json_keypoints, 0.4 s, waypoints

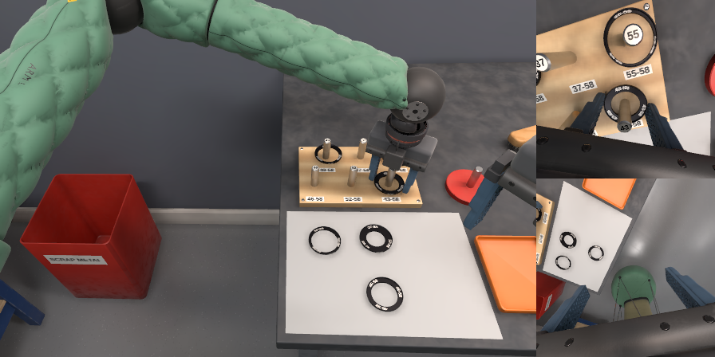R 640 -49 1109, 0 0 -100, 0 -100 0, 110. L 820 217 850, 0 0 -100, 38 -93 0, 59. Camera 341 -50 1441, 37 54 -75, 80 -60 -4
{"right": {"points": [640.0, -48.7, 1228.9, 639.7, 16.0, 1108.8, 639.6, -114.0, 1109.1]}, "left": {"points": [820.0, 217.0, 969.5, 835.3, 180.6, 849.5, 805.5, 254.0, 849.6]}}

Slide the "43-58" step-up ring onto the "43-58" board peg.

{"right": {"points": [639.8, -48.8, 1228.9, 639.6, 16.0, 1108.8, 639.6, -114.0, 1109.0]}, "left": {"points": [820.4, 216.5, 966.9, 837.9, 174.0, 846.8, 803.2, 259.4, 846.9]}}
